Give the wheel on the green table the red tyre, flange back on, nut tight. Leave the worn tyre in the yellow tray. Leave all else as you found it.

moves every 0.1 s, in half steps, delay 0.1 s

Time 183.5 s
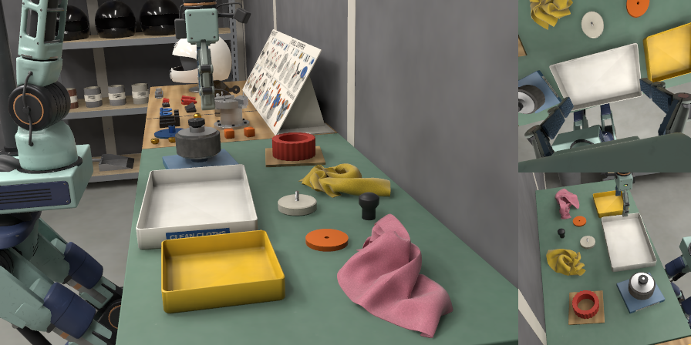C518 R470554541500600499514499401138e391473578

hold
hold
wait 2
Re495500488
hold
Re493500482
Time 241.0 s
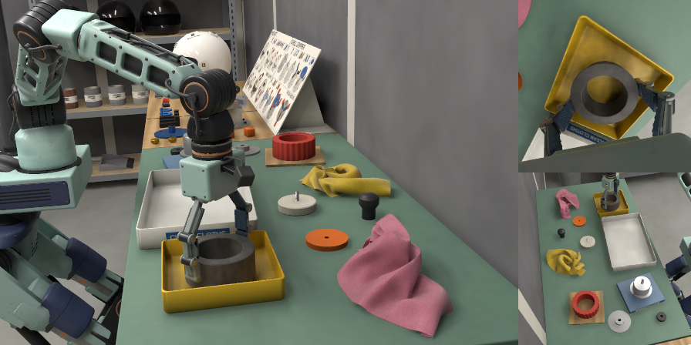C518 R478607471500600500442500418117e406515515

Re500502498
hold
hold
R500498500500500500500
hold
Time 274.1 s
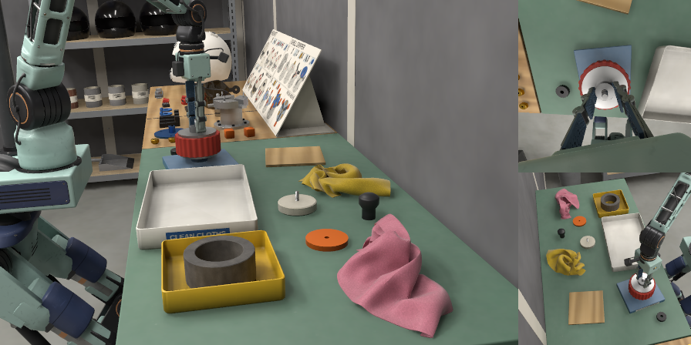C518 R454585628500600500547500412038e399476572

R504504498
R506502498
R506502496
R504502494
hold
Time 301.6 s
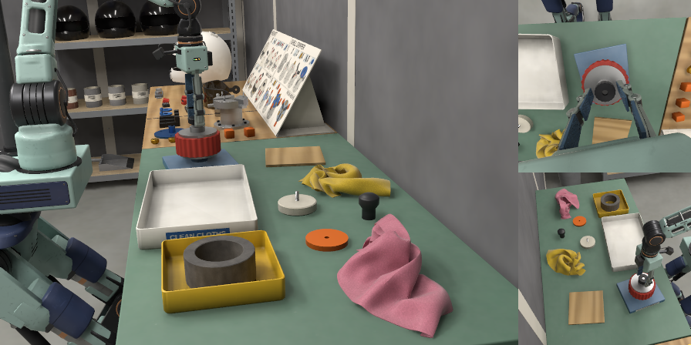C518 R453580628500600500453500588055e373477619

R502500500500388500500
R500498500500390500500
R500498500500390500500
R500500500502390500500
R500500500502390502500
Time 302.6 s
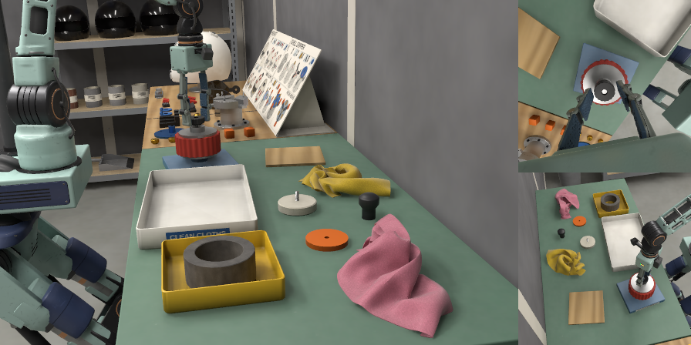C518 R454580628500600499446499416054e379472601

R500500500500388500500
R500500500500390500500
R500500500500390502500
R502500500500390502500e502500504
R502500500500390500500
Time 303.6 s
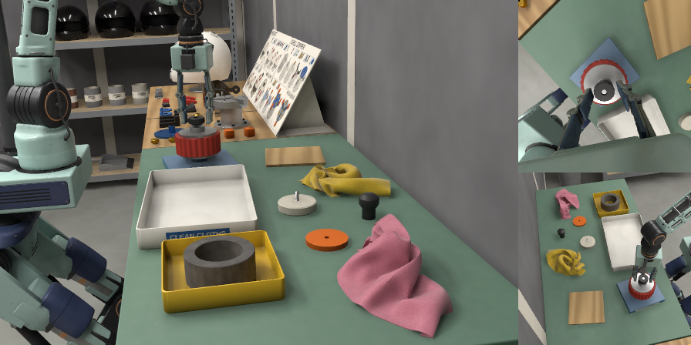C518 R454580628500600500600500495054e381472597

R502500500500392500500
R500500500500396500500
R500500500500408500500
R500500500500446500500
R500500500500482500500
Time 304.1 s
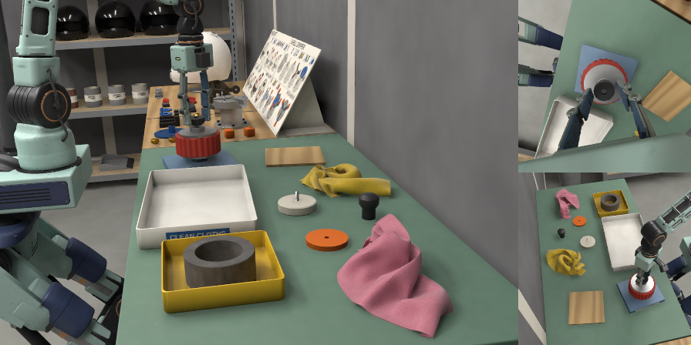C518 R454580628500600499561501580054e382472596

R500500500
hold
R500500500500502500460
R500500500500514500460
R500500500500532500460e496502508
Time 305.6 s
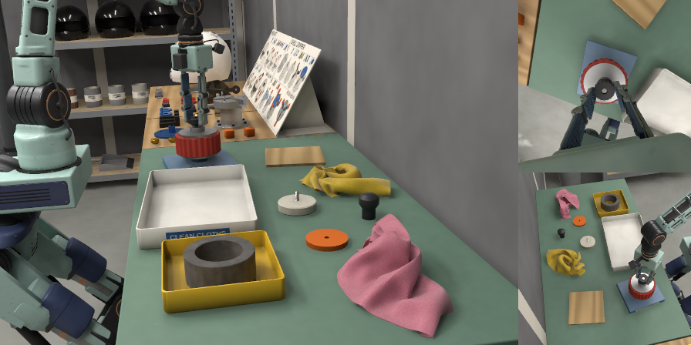C518 R453580628499600499569500428041e381472598

R504502502498612498500
R504502502498612498500
R504502500498614498500e495502512
R504502500498614498500
R504502500496614498500
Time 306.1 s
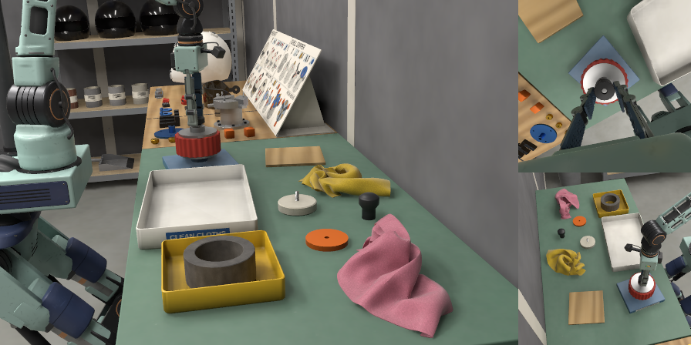C518 R453580628499600500472500404041e380472600

R504502498496612500500
R502502498496612500500e495504522
R502502498496612500500
R502502496496612500500
R502502496498612502500e492506533
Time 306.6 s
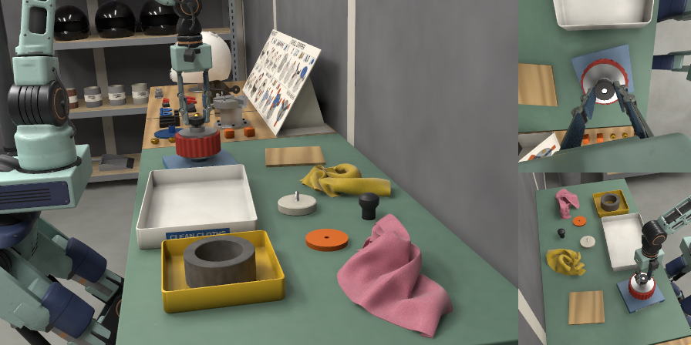C518 R453580629500600500403500477041e378472603

R500502496498612502500
R500502496498612502500
R498502496498612502500
R498502496498610502500
R498502496498604502500e479532587
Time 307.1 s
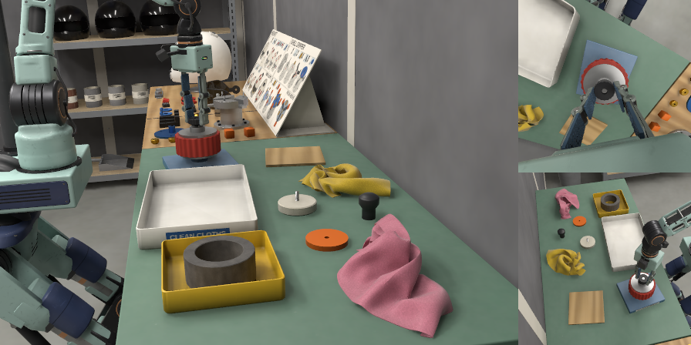C518 R454580628501600500430500572041e375474610

R498502496498592502500e475550618
R498502498498554502500e485542585
R498502498498520502500
hold
hold
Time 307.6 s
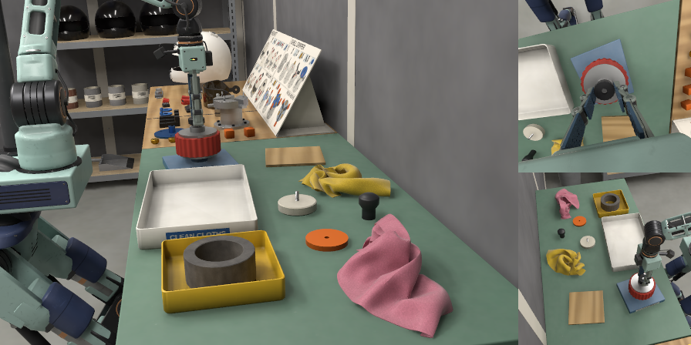C518 R454580628500600500478500597041e370482629

R498502498500486502513e501506510
R498502498500468502500e501506510
R498500498498434502500
R500500500498404502500
R500500500500392500500e522462421
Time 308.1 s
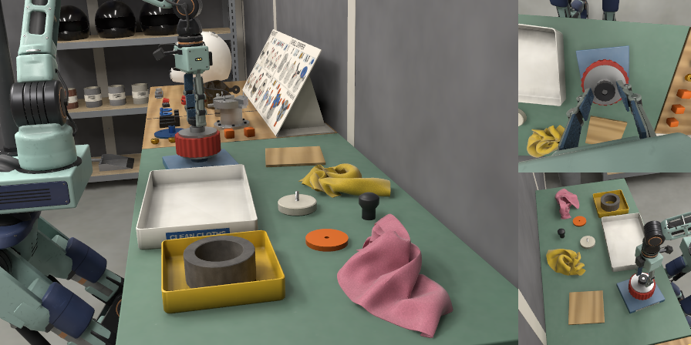C518 R453580628499600499445500583055e371481628

R500500500502388500500
R500498500502390500500
R502500500500390500500
R500500500500390500500
R500500500502388500500
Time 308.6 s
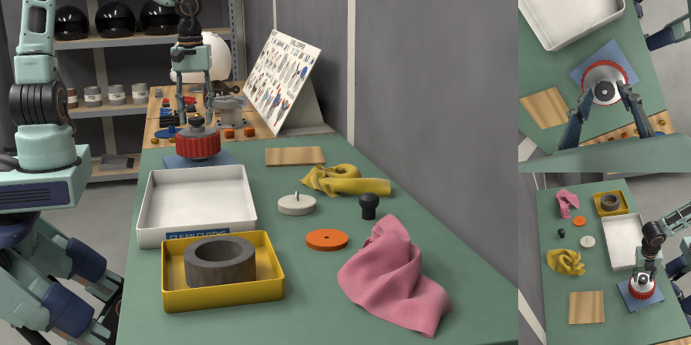C518 R454580628500600499400500495055e376474610

R500500500502388502500
R500500500500390502500
R500500502500390500500
R500500500502390500500e503498490
R500500500500388500500
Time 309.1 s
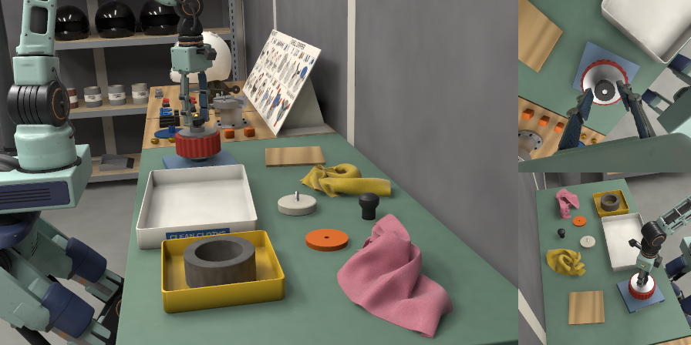C518 R454580628500600499455499411055e379472602

R500500500500388500500
R502500500500390500500
R502500500502390500500
R500500502502388502500
R500500500500390502500
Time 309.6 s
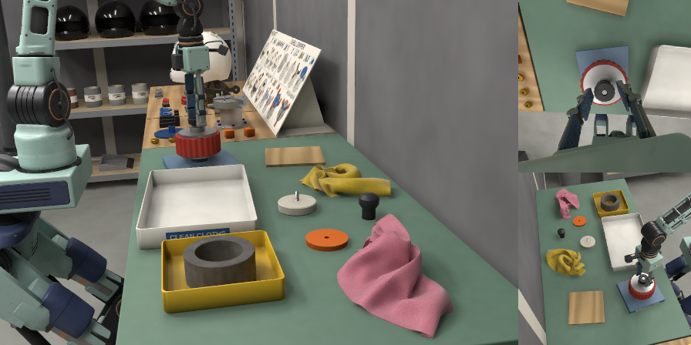C518 R454580628500600500555500416055e380472600

R500500500500390500500
R500498500500388500500
R500498500500388500500
R500500500502388500500e498500500
R500500500502388500500
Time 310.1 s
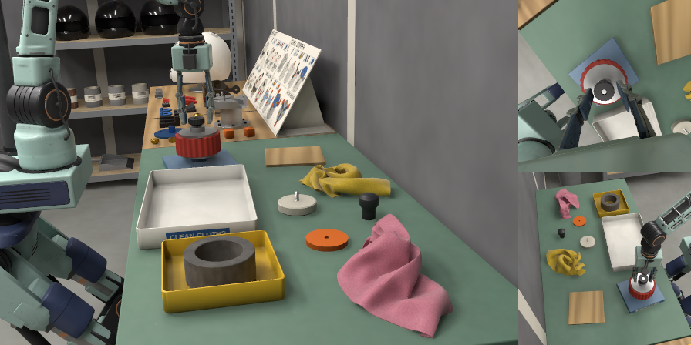C518 R454580628500600499600500504055e381472598

R500500502500388500500
R502500500500396500500
R500500500500410500500
R500500500500444500500
hold
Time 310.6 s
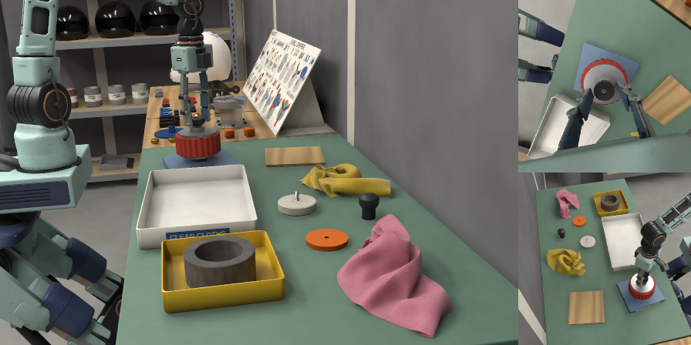C518 R454580628500600499557501582055e382472597

hold
hold
R500500500500514500460
R500500500500532500460
R500500500500566500460
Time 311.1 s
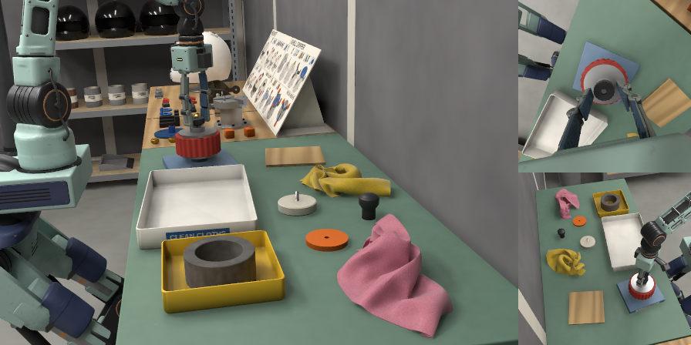C518 R454580628500600499560501580053e382472597

R500500500500596500460
R500500502500610500490
R502500502500612498490
R502500502500612498490e495502510
R502500504500610500500
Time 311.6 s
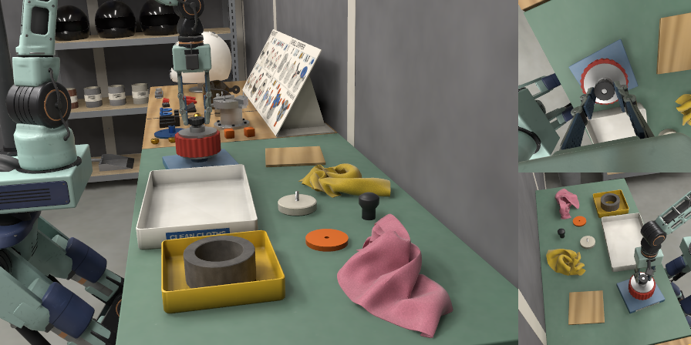C518 R454580628499600499600501503042e381472598

R502500504500612498500
R502500504500612498500
R504500502500612498500
R504500502500614498500
R504500502498612498500
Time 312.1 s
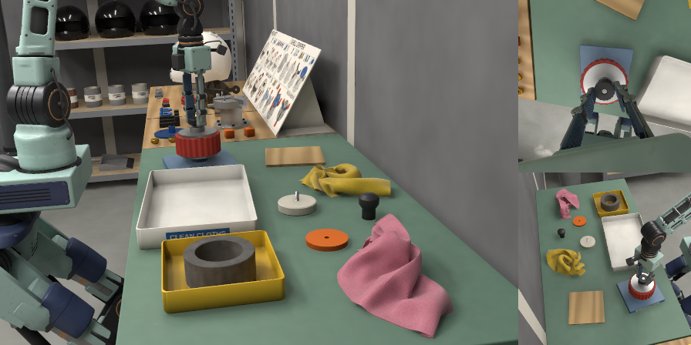C518 R453580628499600500552500415042e380472600

R504500502498612498500e495502516
R504500502498612498500
R504500502498612498500
R504500500498612498500
R504500500498612498500e491504521
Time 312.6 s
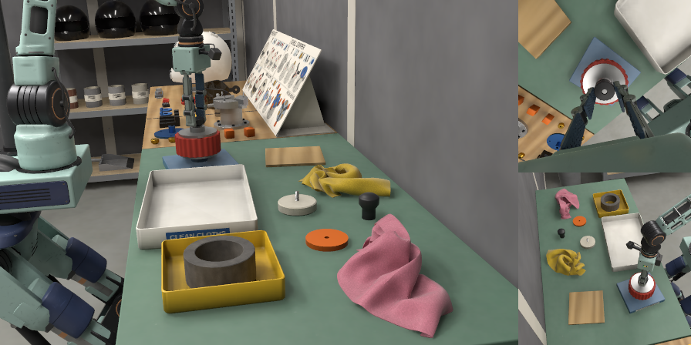C518 R453580628499600500453500412042e379472602

R504500500496612498500
R504500500496612500500
R504500500498612500500
R502500500498612500500e486512543
R502500500498614500500
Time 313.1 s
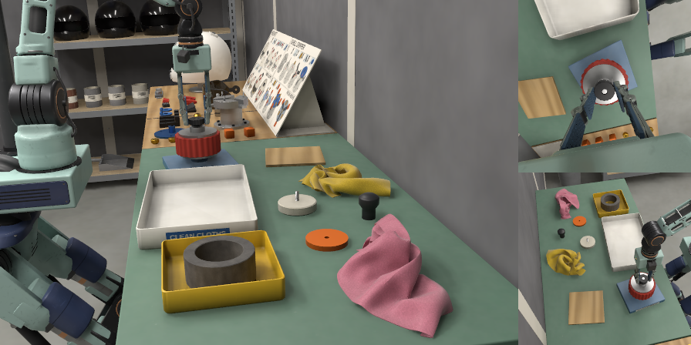C518 R454581628500600500400500497042e377473608

R502500500498612500500
R502500500498612500500
R502500500498610500500
R502500500498604500500
R502500500498590500500e484540575
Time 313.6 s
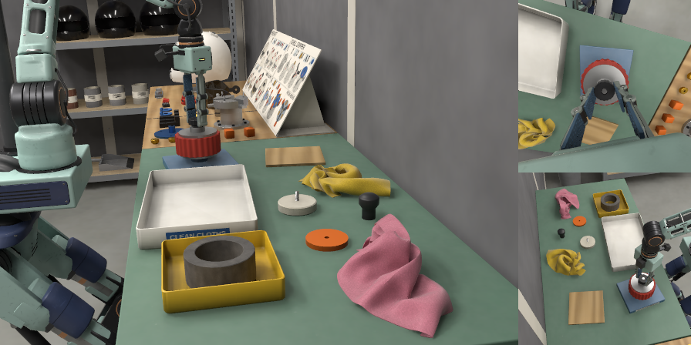C518 R454581628500600500447500585042e372479623

R502500500500554500500
hold
hold
R500500500500486500513
R500500500500468500500
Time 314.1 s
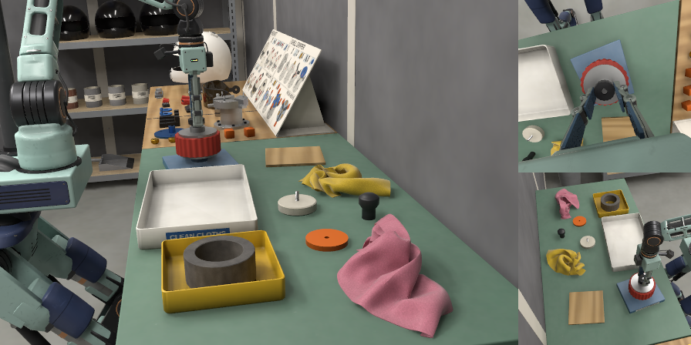C518 R454581628499600500477500597042e370484633

R500500500500434500500
R500500500500404500500
R500500500500390500500
R500500500500388500500
R500500500500388500500
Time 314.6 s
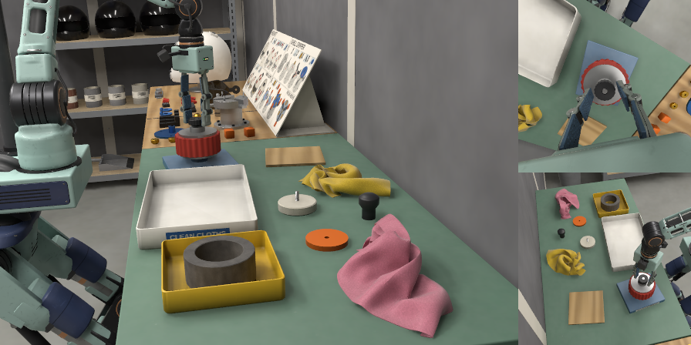C518 R454581628499600499416500554055e373478621

R500500500502388500500
R500500500502390500500
R500500500500390500500
R500500500500388500500e509494477
R500500500500388502500
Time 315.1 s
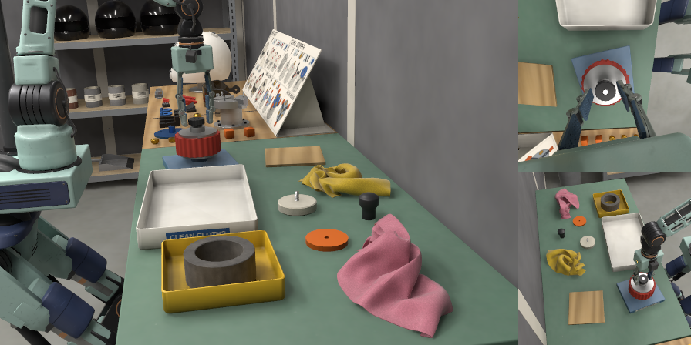C518 R454581628500600499411500454055e378473607

R498500500500390502500
R500500500502390500500
R500498500502388500500
R500498498500388500500
R500500500500388500500
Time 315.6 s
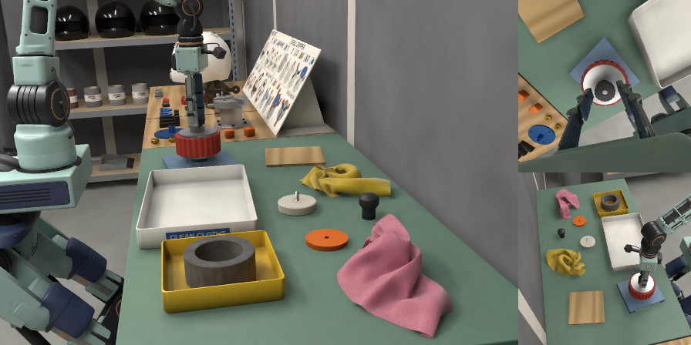C518 R454580628500600500495500400055e380472602

R500500500500388502500
R500500500500388502500
R500500500500390500500e500500500
R500500500502390500500
R500500502502388500500
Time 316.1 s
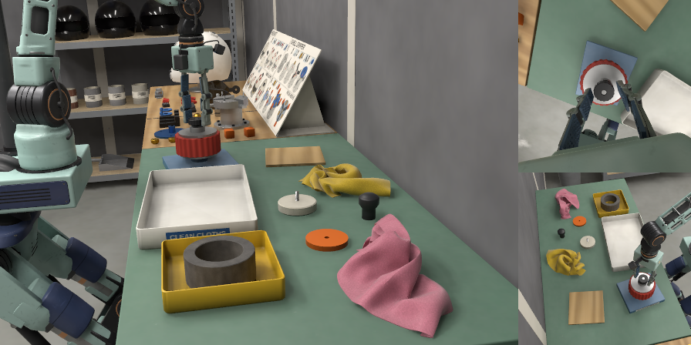C518 R454580628500600499584500445055e381472600

R502500500500388500500
R500500500500388500500
R500500500500388500500
R500500498500390500500
R500500500500396500500
